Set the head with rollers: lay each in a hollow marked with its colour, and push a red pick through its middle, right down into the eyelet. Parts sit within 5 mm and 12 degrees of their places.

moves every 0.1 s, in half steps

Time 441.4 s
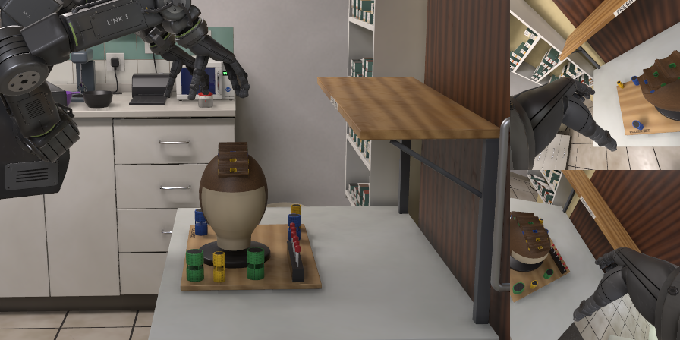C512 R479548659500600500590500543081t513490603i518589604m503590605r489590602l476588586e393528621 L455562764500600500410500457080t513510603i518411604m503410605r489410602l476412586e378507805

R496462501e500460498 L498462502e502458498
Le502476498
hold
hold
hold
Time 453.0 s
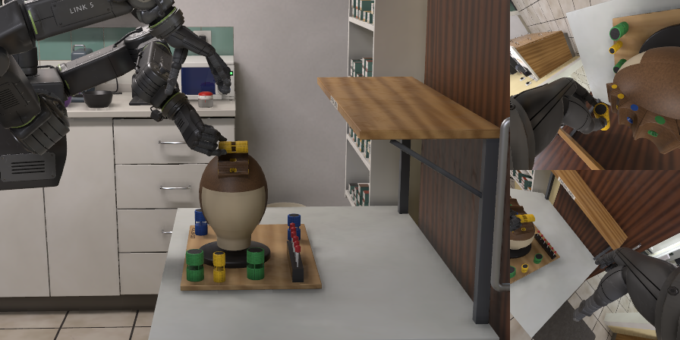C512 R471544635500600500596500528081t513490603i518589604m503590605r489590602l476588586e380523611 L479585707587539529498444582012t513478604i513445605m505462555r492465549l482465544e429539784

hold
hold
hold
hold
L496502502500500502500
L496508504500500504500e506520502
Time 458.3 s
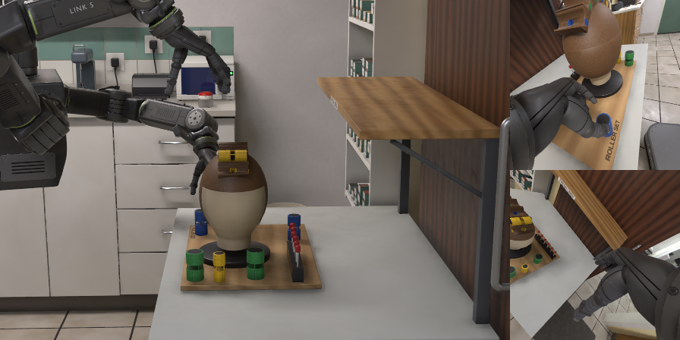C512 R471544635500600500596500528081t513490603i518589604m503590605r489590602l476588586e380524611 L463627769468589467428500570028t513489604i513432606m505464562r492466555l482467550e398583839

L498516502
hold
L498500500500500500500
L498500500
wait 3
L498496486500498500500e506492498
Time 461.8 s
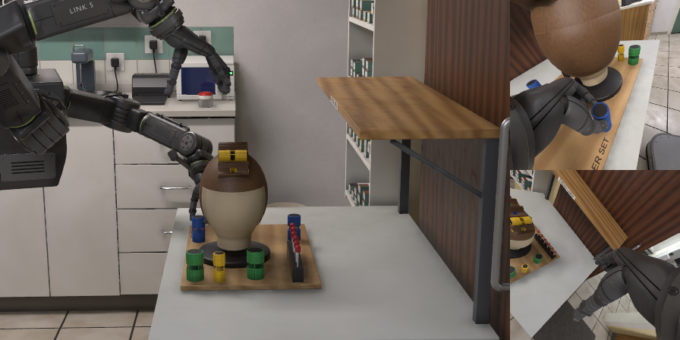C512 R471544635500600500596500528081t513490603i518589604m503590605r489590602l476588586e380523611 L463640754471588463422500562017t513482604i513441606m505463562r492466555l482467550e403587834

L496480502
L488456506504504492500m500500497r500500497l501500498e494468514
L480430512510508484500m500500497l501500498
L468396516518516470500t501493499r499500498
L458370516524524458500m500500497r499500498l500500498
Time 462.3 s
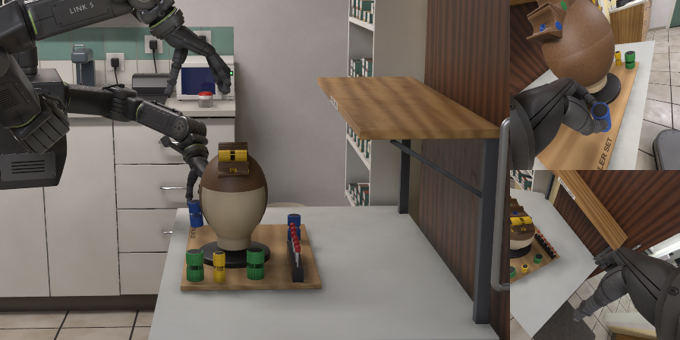C512 R471544635500600500596500528081t513490603i518589604m503590605r489590602l476588586e380523611 L460630756476592468424503565016t513481604i513441606m506463557r492466552l483467547e401581837

L454350508530530446500
L456342498534534438500e478410524
L466338478536536436500m500499499r500499499l500499499
L480338460538536434500
L496344438538536434500
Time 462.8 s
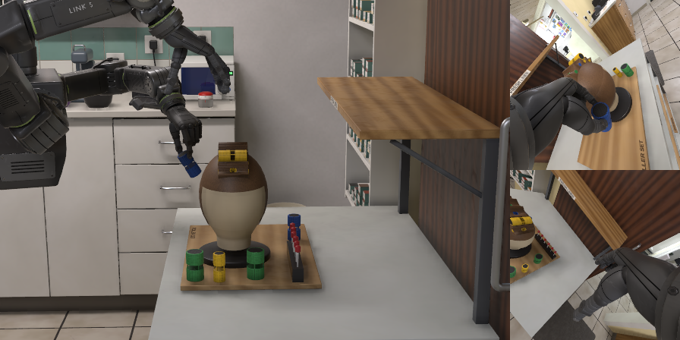C512 R471544635500600500596500528081t513490603i518589604m503590605r489590602l476588586e380523611 L455596754517598494447514584016t513481604i513441606m506463555r492466550l482466545e397564841

L508354422538536434500
L524368406538536434500e570408428
L536384394538536432500e574412414
L550410382538536432500e578424400
L560438378538536432500e578446392
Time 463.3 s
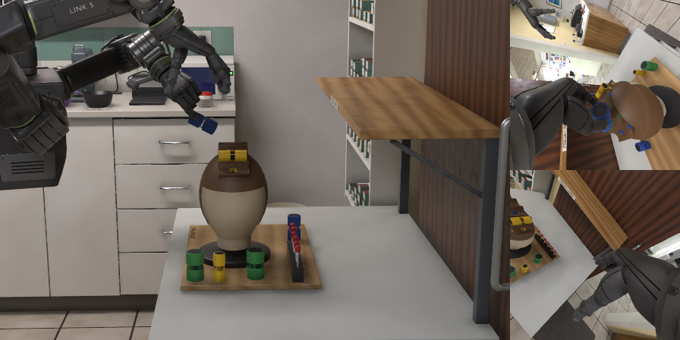C512 R471544635500600500596500528081t513490603i518589604m503590605r489590602l476588586e380523611 L463572735559580510475507597016t513481604i513441606m506462555r492465550l482466545e411546827

L568480382536536434500e574476396
L570518396534534438500e566506408
L560550424528528448500e552528434
L546566450520522460500
L526558476512514474500
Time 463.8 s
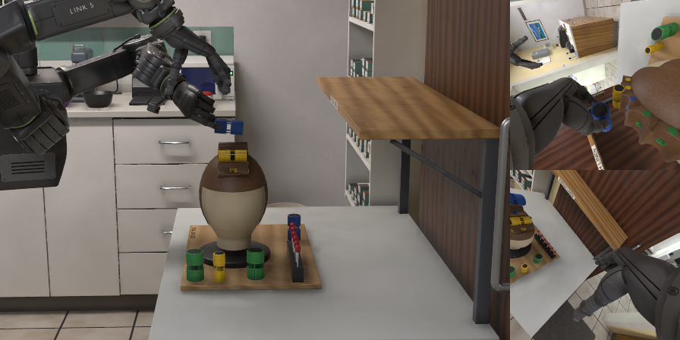C512 R471544635500600500596500528081t513490603i518589604m503590605r489590602l476588586e380523611 L476576717586551509495491599016t513481604i513441606m506462555r492465550l482466545e423545810

L512544492
L502524502502504494500
hold
L498504502
hold
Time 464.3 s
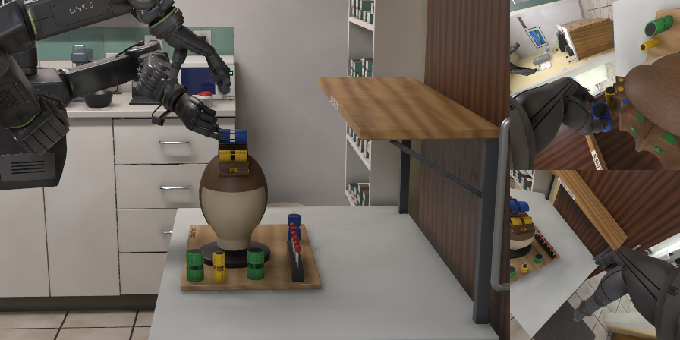C512 R471544635500600500596500528081t513490603i518589604m503590605r489590602l476588586e380523611 L478580716588547507497490599016t513481604i513441606m506462555r492465550l482466545e425550809

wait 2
L496504504500500498500
L496510504500500496500
L494518506500500494500
L496522508
L496520508500500496500
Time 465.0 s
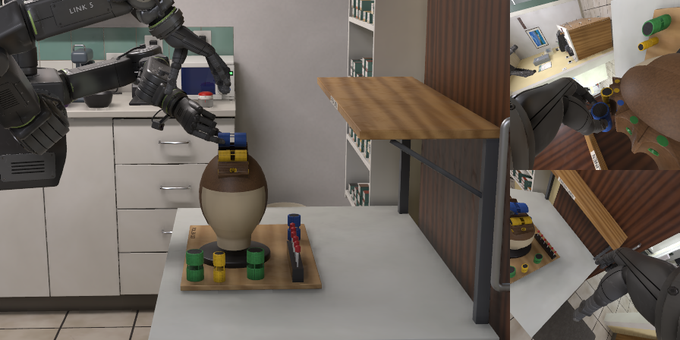C512 R471544635500600500596500528081t513490603i518589604m503590605r489590602l476588586e380523611 L477583717589545507497490599016t513481604i513441606m506462555r492465550l482466545e425552810

L496516506
hold
hold
hold
hold
L498500502t501497499i500503499
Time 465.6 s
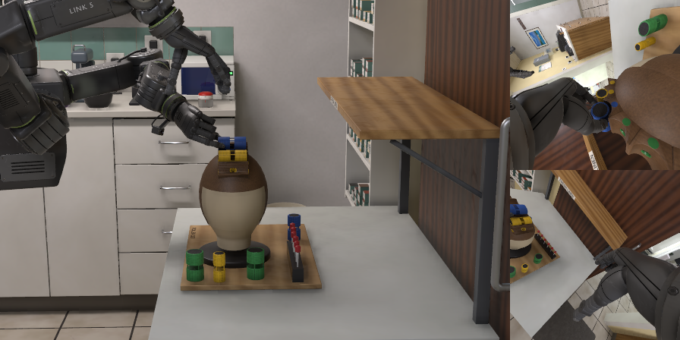C512 R471544635500600500596500528081t513490603i518589604m503590605r489590602l476588586e380523611 L477585717589544507497490599016t513481604i513441606m506462555r492465550l482466545e425554810

Lt501500500i500501500
L498502502t500501500i500499500
L498500502t499502500i500498500
Lt499502500i500498500
L498494500i500498500
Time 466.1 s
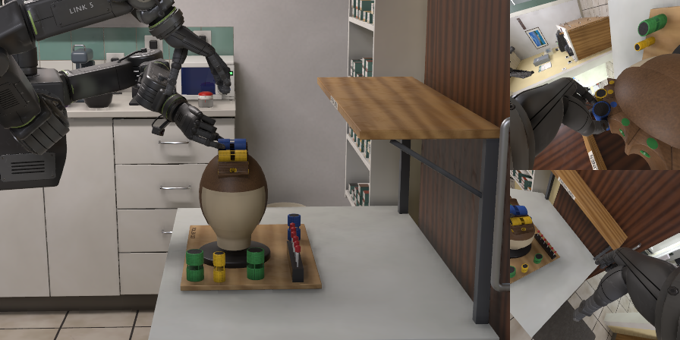C512 R471544635500600500596500528081t513490603i518589604m503590605r489590602l476588586e380523611 L477585717589544507497490599020t513483604i513439606m506462555r492465550l482466545e425554810

L496484498m500501503r500500502l500500501
L496474496m500500505r500501504l500500502
L496464496m500500505l500500503
L498460496m500500504r500500504
L498468496m500501503r500500502
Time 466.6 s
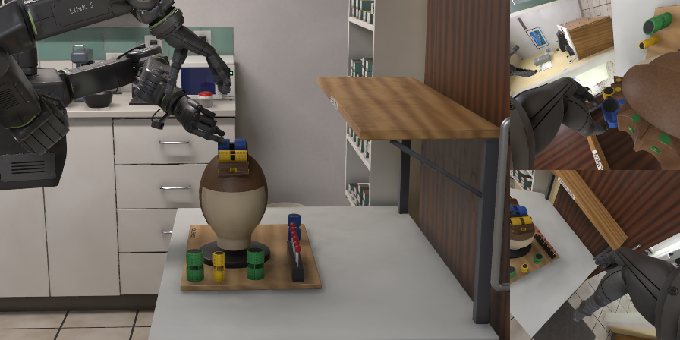C512 R471544635500600500596500528081t513490603i518589604m503590605r489590602l476588586e380523611 L477580717589544507497490599021t513484604i513438606m506463560r492466554l482466548e425551809

Ll500500501
Lr500500501
hold
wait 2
R500504498502500500500
R506516492510498502500
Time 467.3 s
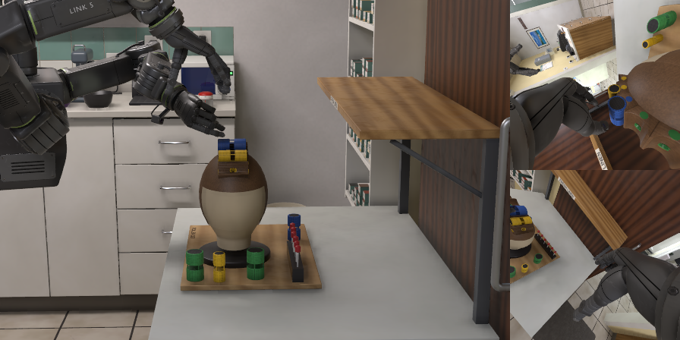C512 R471544635500600500596500528081t513490603i518589604m503590605r489590602l476588586e380523611 L477578716589544507497490599020t513484604i513438606m506464562r492466556l482466549e425550809

R518538482520496506500
R532566474534492510500
R546596474544488514500e564598448
R560626486552482516500e586624446
R574652514554476520500e606642456
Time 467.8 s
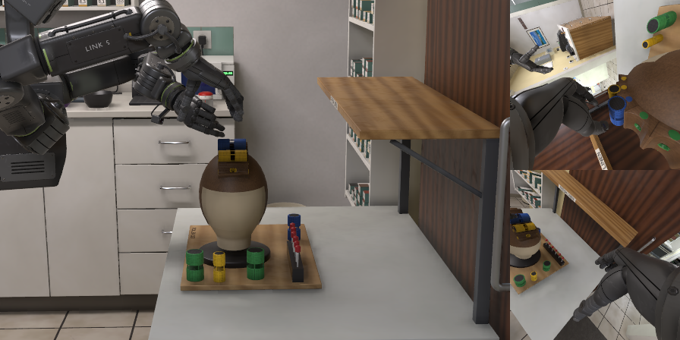C512 R478558631492597523594499534081t513490603i518589604m503590605r489590602l476588586e389538603 L477578716589544507497490599020t513484604i513438606m506464562r492466556l482466549e425550809

R582672550554470524500e628644476
R584680590550464526500e642644498
R578676626546458528500
R568662654538454526500e652624548
R552644670530454522500e646606566
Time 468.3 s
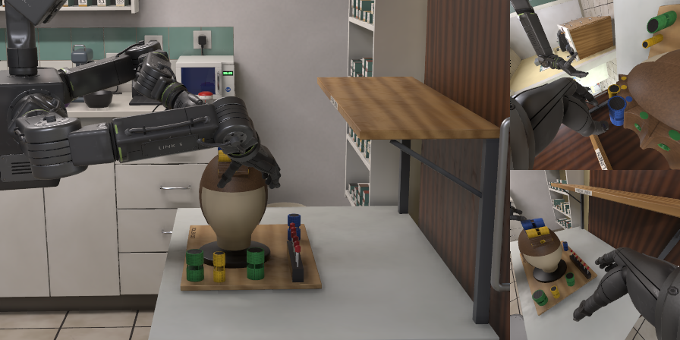C512 R493592648466580550582500557081t513490603i518589604m503590605r489590602l476588586e417566602 L477578716589544507497490599020t513484604i513438606m506464562r492466556l482466549e425549809

R536620672522456518500e628582576
R522594658514460512500e612560578
R512566630508466508500e586540570
R504542594504476504500e562526554
R500522556502486502500e536514534
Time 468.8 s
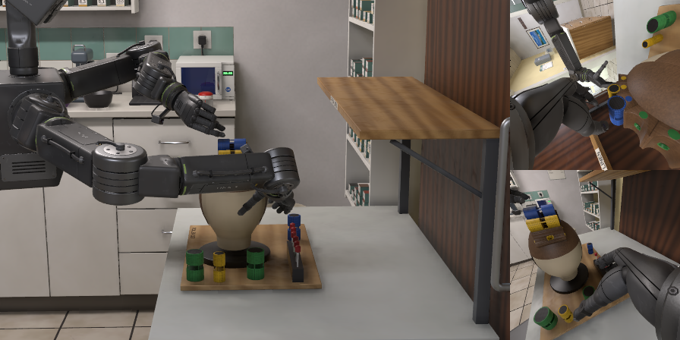C512 R498611678445570546564500577081t513490603i518589604m503590605r489590602l476588586e438578616 L477578716589544507497490599020t513484604i513438606m506464562r492466556l482466549e425549809

hold
R496502510
hold
hold
hold
R498498500
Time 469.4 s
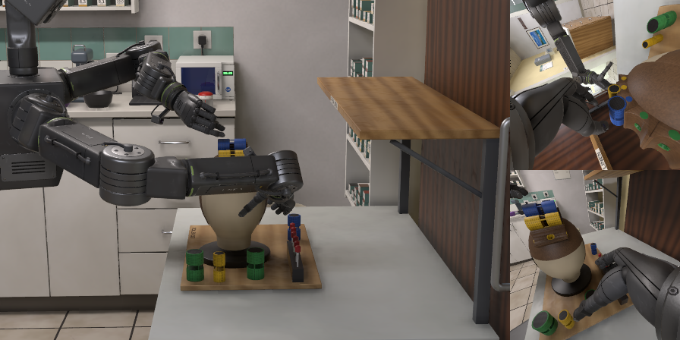C512 R498612681443569545562500579081t513490603i518589604m503590605r489590602l476588586e440579618 L477578716589544507497490599020t513484604i513438606m506464562r492466556l482466549e425549809

hold
Rm500499500
Ri498500500m500487500r500493501l500499501
Ri497500500m500460488r500468497l501483506
Ri496500500m501454471r501447475l505456499
Ri497500500m502465461r502455458l506448476
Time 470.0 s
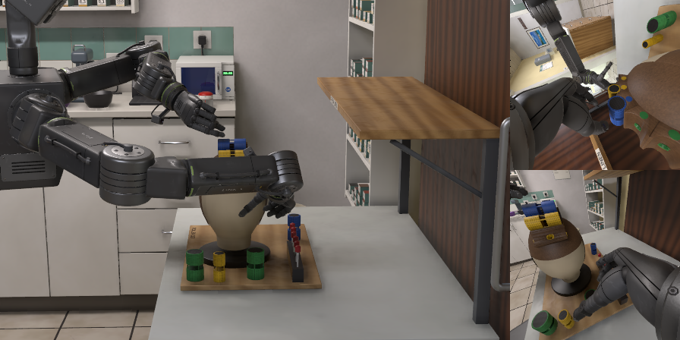C512 R498612681443569545562500579065t513490603i514589604m504545586r491545589l480556590e440579618 L477578716589544507497490599020t513484604i513438606m506464562r492466556l482466549e425549809

Rm502485469r501477462l504465460
Rr501496479l501489469
Rr500499494l500501486
Rr500500498l500500495
R496504506t500505501i500495501r500500496 L496494506
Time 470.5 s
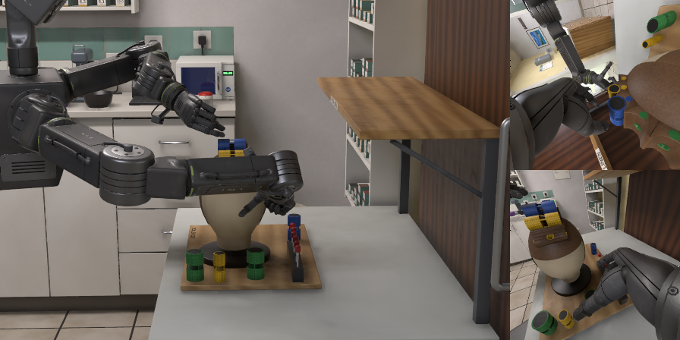C512 R498612681443569545562500579061t513490603i513589604m505537563r491533559l482533552e440579618 L477578716589544507497490599020t513484604i513438606m506464562r492466556l482466549e425549809

R494512512t500511501i500490501 L496488510
R492530520t500512501i500488501 L496480530
R492548530t500513500i500487500 L496474554
R492564536t500505501i500494501l501501499 L498476590
R494572538t501518499i501481499m500500498r500501498l501501498 L498484622e428492594
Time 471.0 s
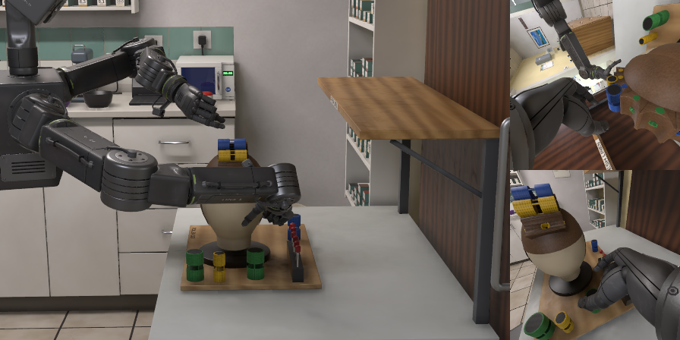C512 R498621685443569545562500579037t513505605i513572606m505537562r491533555l482533550e440582619 L477574726589544507497490599020t513484604i513438606m506464562r492466556l482466549e421548815

R496566530t500501500i500499500m499500500r500501500l501500500 L500500646e408500610
R498552520t500515498i500486498m500500499r500500499l500500499 L502514658e396512612
R500534510t499495500i499507500m500500501r500500501l500500501 L502526664
L504534666
Rr500500501 L504538666
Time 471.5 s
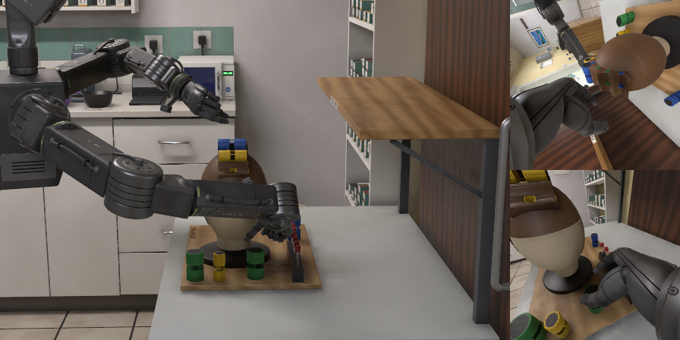C512 R498630689443569545562500579031t512510605i513569605m505537562r491534555l482533550e442586622 L478578757589544507497490599020t513484604i513438606m506464562r492466556l482466549e400550837

L506540668
L506542666
L506542666
L506540658
L504536646
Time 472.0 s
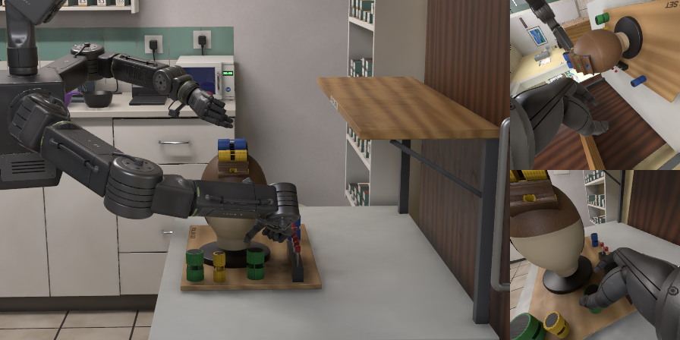C512 R498630689443569545562500579033t512508605i513570605m505537562r491534556l482533550e442586622 L480587790589544507497490599020t513484604i513438606m506464562r492466556l482466549e380554848

L504530620
L502522590
L500512556
L498506528
hold
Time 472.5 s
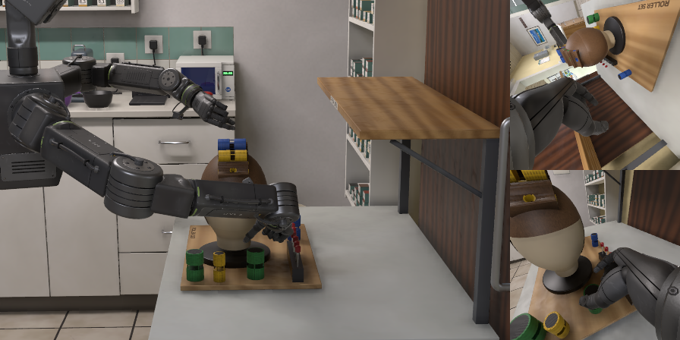C512 R498630689443569545562500579033t512508605i513570605m505537562r491534556l482533550e442586622 L481591805589544507497490599020t513484604i513438606m506464562r492466556l482466549e372562850

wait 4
L498498498
R496498500 L498498496
hold
hold
hold
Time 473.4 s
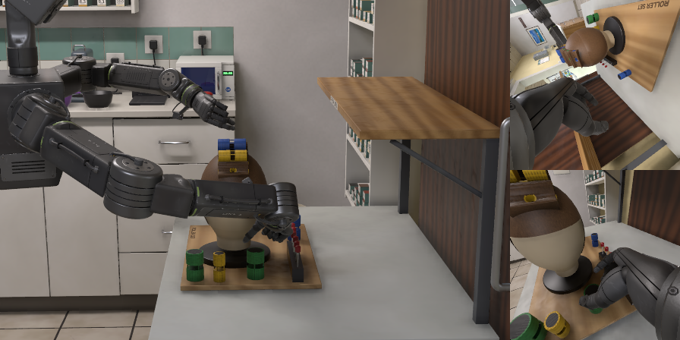C512 R498630689443569545562500579033t512508605i513570605m505537562r491534556l482533550e442586622 L481591805589544507497490599020t513484604i513438606m506464562r492466556l482466549e372562850

L498500500
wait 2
R498508500
R498522500
R498540500
R496550500
R498546500
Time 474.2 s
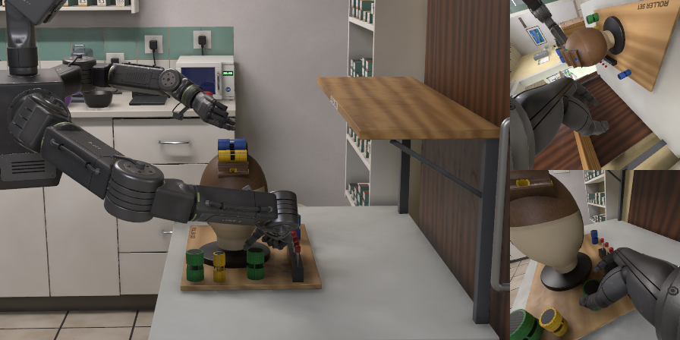C512 R498635689443569545562500579033t512508605i513570605m505537562r491534556l482533550e442588623 L481591805589544507497490599020t513484604i513438606m506464562r492466556l482466549e372562850

R498534500
R498520500
hold
hold
hold
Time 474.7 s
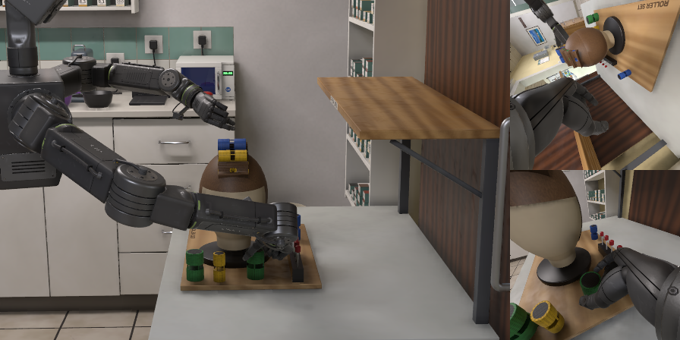C512 R498639689443569545562500579033t512508605i513570605m505537562r491534556l482533550e442590625 L481591805589544507497490599020t513484604i513438606m506464562r492466556l482466549e372562850

hold
R498500500t500505500i500495500
Rt500511500i500489500
R498502500t500508500i500492500
Rt500505499i500495499m500500499r500500499l500500499
Rt501507499i501494499m500500497r500500497l500500498
R498498500i501493499
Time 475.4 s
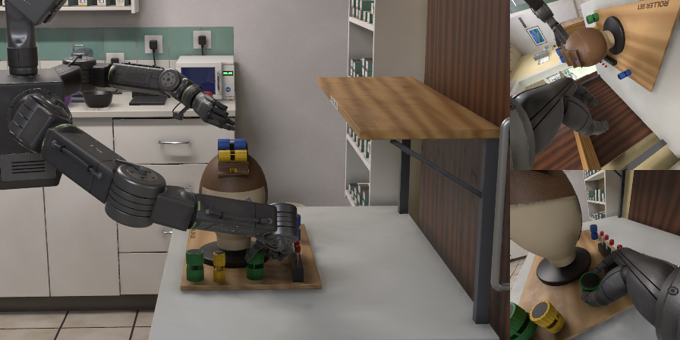C512 R498640689443569545562500579022t512516604i513562605m505537561r492534554l482533549e442591625 L481591805589544507497490599020t513484604i513438606m506464562r492466556l482466549e372562850

R498490500m500500497l501500498
R498480500498500498500t500507499m500500497r500500498l501500498
R502454496496496492500r500500498e502472490
R504426494492492482500m500500497r500500498l500500498
R508390490486484468500
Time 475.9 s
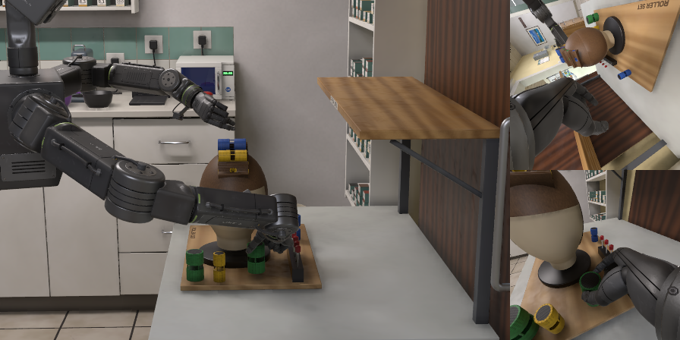C512 R498634688445572542561499580021t512516605i513562605m505537557r492534551l482533546e442587623 L481591805589544507497490599020t513484604i513438606m506464562r492466556l482466549e372562850

R508362494480478456500
R504342500474472444500r500501499l500501499
R496330510470468436500 L498498500
R486330526468466432500e506430494
R476332540468466430500
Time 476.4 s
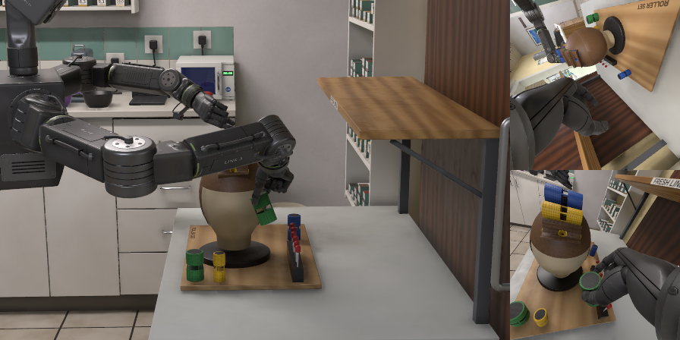C512 R500605688471594519543495590021t512516605i513562605m505537555r492534550l482534545e442574619 L481591805589544507497490599020t513484604i513438606m506464562r492466556l482466549e373562850

R466338558468466430500r500501499
R456346572468466430500e524428524 Le500500500
R446358588468464430500e526410534
R438374598468464432500e522392538 Le502494498
R428402612468464432500e522394548
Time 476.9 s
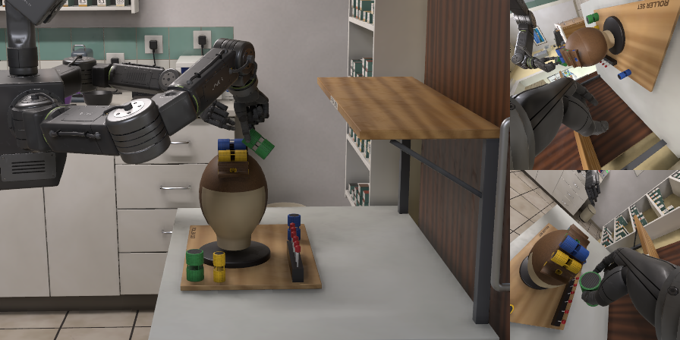C512 R493575702518598495518501598021t512516605i513562605m505537555r492535549l482534545e446558623 L481591805589544507497490599020t513484604i513438606m506464562r492466556l482466549e373562850

R424432618470466432500e524404560
R422478618470466434500e524420564
R428518610472468436500e528442568
R440550586476474448500
R456564562484480460500
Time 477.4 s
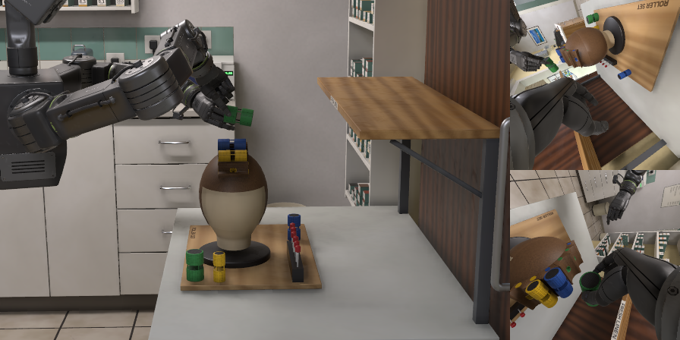C512 R480570725561578485501519598021t512516605i513562605m505537555r492535549l482534545e451543636 L481591805589544507497490599020t513484604i513438606m506464562r492466556l482466549e373561850

R474558534490486476500
R486542514
R494522502
R496510498
hold
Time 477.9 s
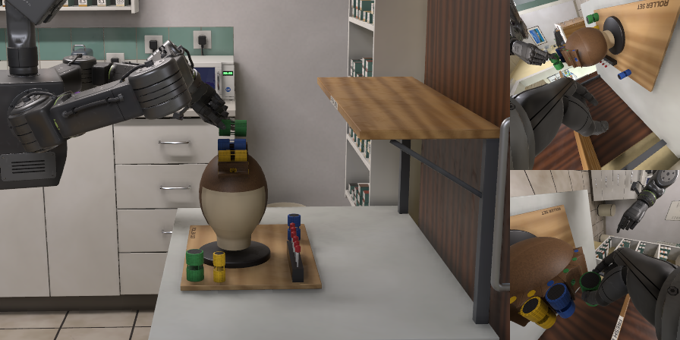C512 R478578729570570485497523597021t512516605i513562605m505537555r492535549l482534545e453544639 L481591805589544507497490599020t513484604i513438606m506464562r492466556l482466549e373561850

hold
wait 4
R498498496
hold
Rt502506499
hold
